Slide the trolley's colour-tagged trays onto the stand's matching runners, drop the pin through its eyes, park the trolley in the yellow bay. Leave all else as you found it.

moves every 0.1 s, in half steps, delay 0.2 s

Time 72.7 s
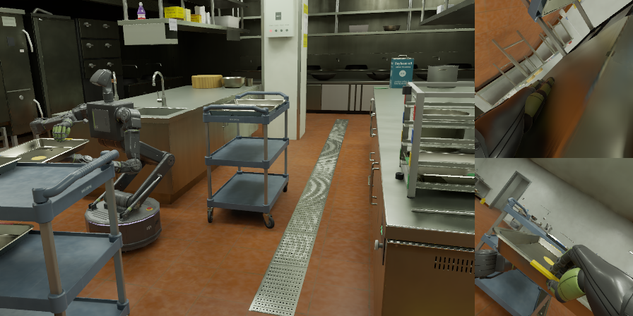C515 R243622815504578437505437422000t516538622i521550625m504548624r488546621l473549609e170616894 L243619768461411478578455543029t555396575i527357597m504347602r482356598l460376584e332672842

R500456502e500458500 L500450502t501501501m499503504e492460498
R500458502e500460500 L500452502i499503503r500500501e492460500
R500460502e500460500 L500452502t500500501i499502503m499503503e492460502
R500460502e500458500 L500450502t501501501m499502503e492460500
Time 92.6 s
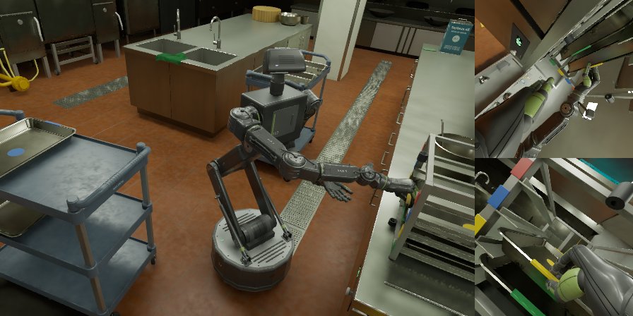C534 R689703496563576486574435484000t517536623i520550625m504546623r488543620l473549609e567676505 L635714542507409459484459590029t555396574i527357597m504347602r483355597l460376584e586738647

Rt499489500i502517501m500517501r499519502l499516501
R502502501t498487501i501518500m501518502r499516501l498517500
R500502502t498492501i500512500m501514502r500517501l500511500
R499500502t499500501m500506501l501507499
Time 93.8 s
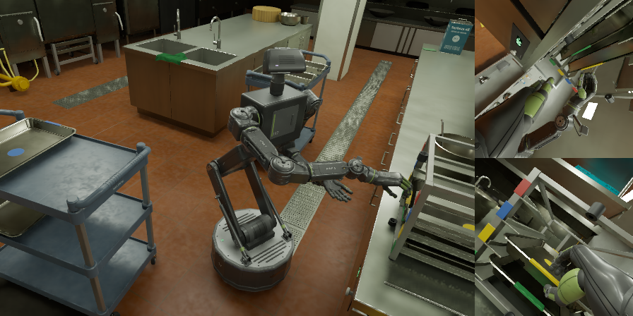C534 R675698500563576486575435484027t515526624i521568625m504567625r488567622l472570609e553678496 L635714542507409459484459590029t555396574i527357597m504347602r483355597l460376584e586738647

R450518513e447516487
Re480504495
R504504501
hold
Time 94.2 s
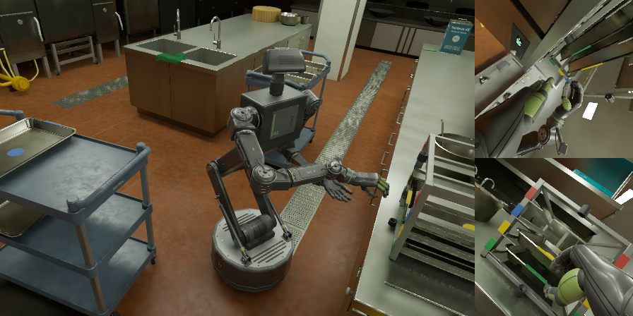C534 R658703504563576486574435484027t515526624i521568625m504567625r488567622l472570609e538684491 L635714542506409459484459590029t555396574i527357597m504347602r483355597l460376584e586738647

hold
hold
R502498500e493496498 L502496500e496492501
R504484499e493484498 L502484500e496480501
R504472499e493470498 L502472500e496468501
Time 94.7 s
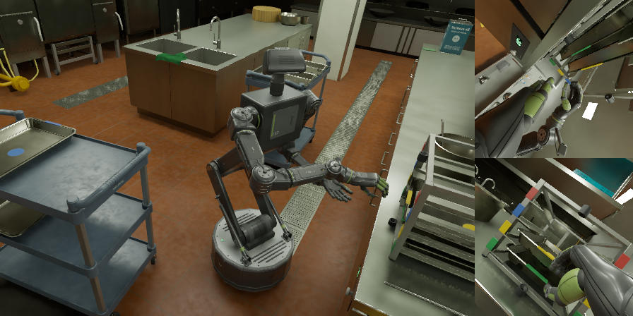C534 R658703504563576486575436484027t515526624i521568625m504567625r488567622l472570609e538684491 L635714542507409459484459590029t555396574i527357597m504347602r483355597l460376584e586738647

R504470499e493468498 L504470499e496466501
R502478500e493478498 L504478499e496474501
Re491492498
hold
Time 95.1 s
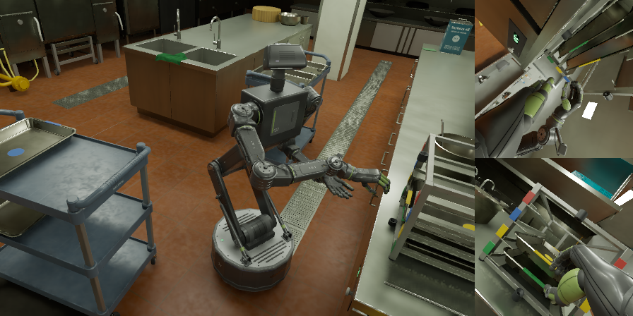C534 R658698504563576486575436484027t515526624i521568625m504567625r488567622l472570609e538679491 L635708542507409459484459590029t555396574i527357597m504347602r483355597l460376584e586732647

hold
R504500499
hold
B499500500
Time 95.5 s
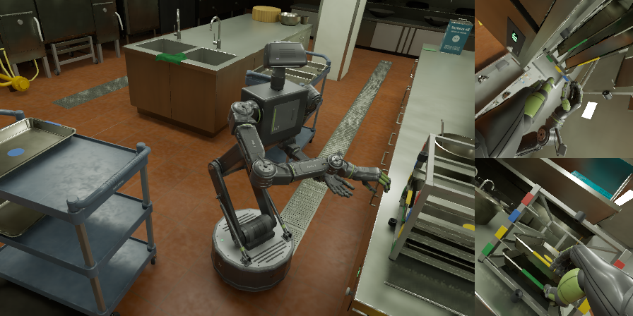C534 R657697504563577486575436484027t515526624i521568625m504567625r488567622l472570609e538678491 L635707542507409459484459590029t555396574i527357597m504347602r483355597l460376584e586731647

B497498498
B492496496
B487494493
L499500502 B482491490
B477489488
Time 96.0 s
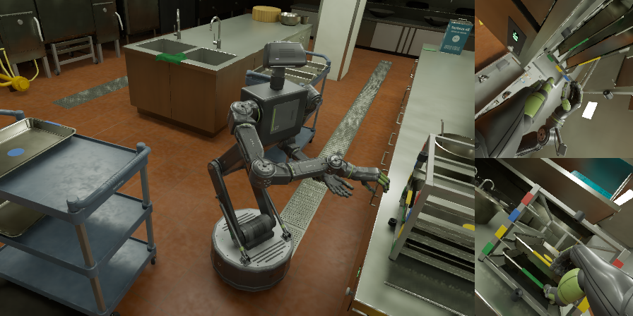C534 R657697504563577486575436484027t515526624i521568625m504567625r488567622l472570609e536678492 L635707542507409459485459590029t555396574i527357597m504347602r483355597l460376584e585731647

B473487486
B469485484
B465483481
B461482480
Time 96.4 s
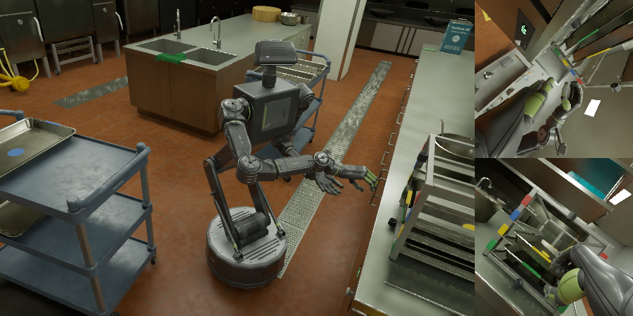C534 R642696506562576483574436481027t515526624i521568625m504567625r488567622l472570609e522678497 L622707544505409459488459590029t555396574i527357597m504347602r483355597l460376584e577731651

B457480478
B453478476
B450477473
B447476472
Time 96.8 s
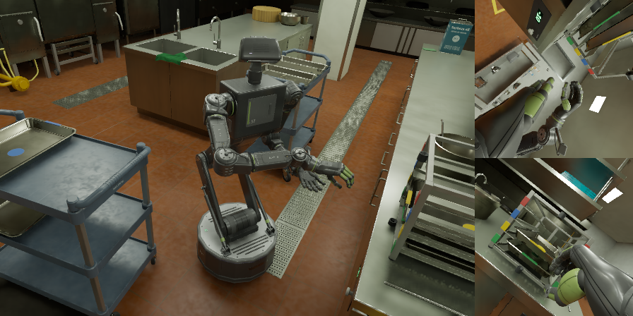C534 R623697509561577480573436477027t515526624i521568625m504567625r488567622l472570609e499678508 L604707548503409459493459591029t555396574i527357597m504347602r483355597l460376584e563731658

B444474470
B442473469
B440472469
B437471468
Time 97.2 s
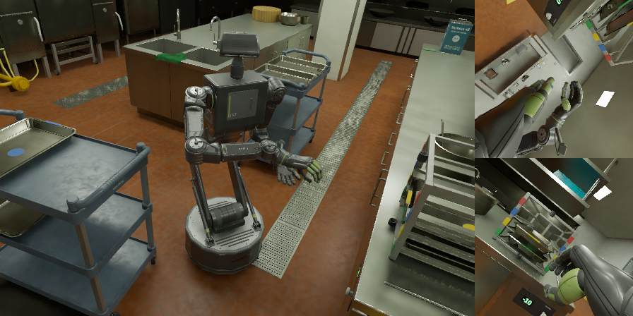C534 R589697516559577474571436470027t515526624i521568625m504567625r488567622l472570609e468678526 L574708557499409459502459591029t555396574i527357597m504347602r483355597l460376584e545731670

B436471467
B435470466
B433470465
B433470465
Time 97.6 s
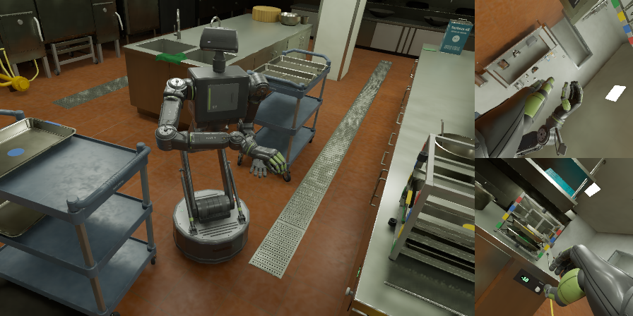C534 R558697526556577469568436464027t515526624i521568625m504567625r488567622l472570609e433678549 L547708568495409459509458590029t555396574i527357597m504347602r483355597l460376584e525731685

B433470465
B433469465
B434470465
B436471466
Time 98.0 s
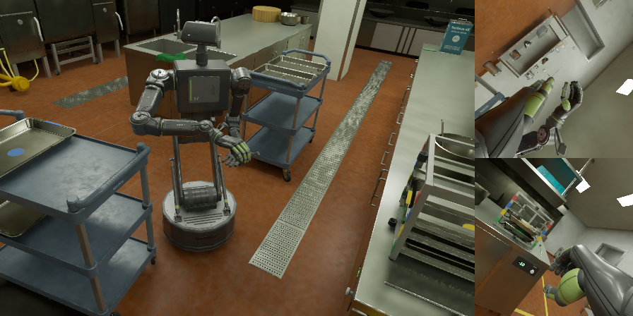C534 R517697544552577463563436456027t515526624i521568625m504567625r488567622l472570609e400678579 L511708587490409460520459589029t555396574i527357597m504347602r483355597l460376584e506731704

B436471467
R503498503 B438472468
B439472468
B442473470
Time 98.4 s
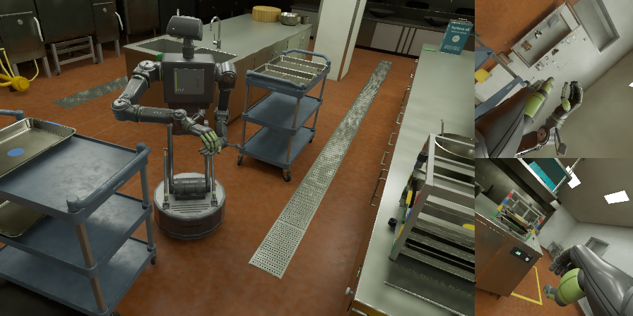C534 R483697564548577457558436450027t515526624i521568625m504567625r488567622l472570609e371678610 L481708608486409461529459586029t555396574i527357597m504347602r483355597l460376584e489731724

B445474471
B448476472
B451478474
B455479477
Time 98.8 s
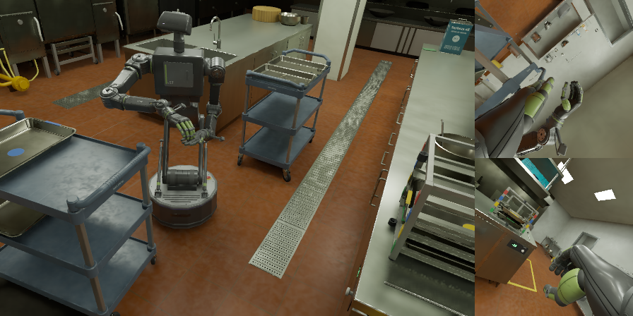C534 R454697585544577453553436445027t515526624i521568625m504567625r488567622l472570609e347678642 L457708628483409462538459583029t555396574i527357597m504347602r483355597l460376584e475731743

B458480478
B462482480
B466484482
B470486484
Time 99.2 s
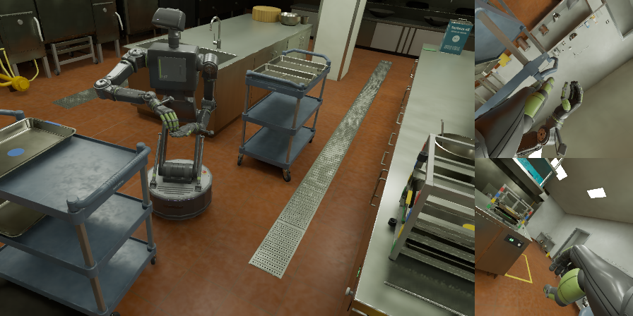C534 R433697603540576450548436441027t515526624i521568625m504567625r488567622l472570609e330678668 L439707646480409464544459580029t555396574i527357597m504347602r483355597l460376584e466731759

B474487486
B479489489
B484492492
B488495494
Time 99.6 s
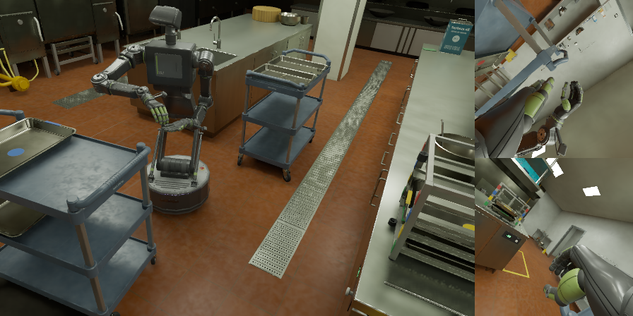C534 R421697615538577448546436439027t515526624i521568625m504567625r488567622l472570609e320678686 L429708658478409465547459578029t555396574i527357597m504347602r483355597l460376584e460731771

B493497496
B498498497
B500495492
B501487482
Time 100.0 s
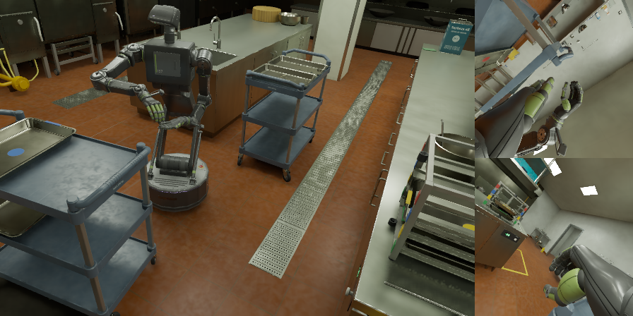C534 R415697622537576447544436438027t515526624i521568625m504567625r488567622l472570609e317678694 L424707665477409465549459577029t555396574i527357597m504347602r483355597l460376584e458731775

B502477469
B502469457
B501463446
R497498503500500498500 B501457437
